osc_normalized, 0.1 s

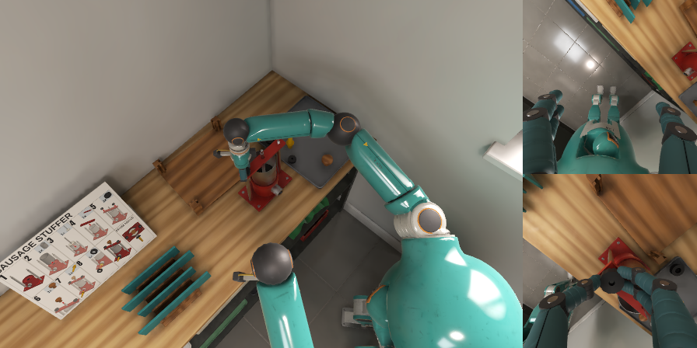R 566 -427 1049, 0 0 -100, 11 -99 0, 22, tips 0 -19 144, 12 18 146, -12 22 147. L 440 -30 1226, 0 0 -100, 0 -100 0, 126, tips 0 75 145, 12 -74 147, -12 -74 147. Base. Camera 413 115 2076, 8 -46 -88, -100 -7 -6

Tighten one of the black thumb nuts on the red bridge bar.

[0.003, 0.000, 0.002, 0.006, 0.003, -0.348, 0.89, 0.000, 0.000, 0.000, 0.000, 0.000, 0.000, 0.000, 0.000, 0.000, 0.000, 0.000, 0.000, 0.000, 0.000, 0.000, -1.00, 0.000, 0.000, 0.000, 0.000, 0.000, 0.000, 0.000, 0.000, 0.000, 0.000, 0.000, 0.000]
